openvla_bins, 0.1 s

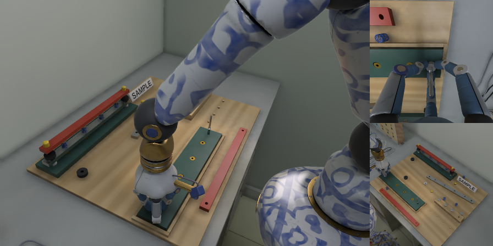R -64 194 597, -6 79 61, -82 30 -48, 16, tips 0 -16 147, 14 7 146, -14 7 147. Base. Camera 564, 6 -79 -61

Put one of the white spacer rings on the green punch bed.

128 128 128 128 128 128 24 128 126 129 130 129 128 126 129 129 128 128 128
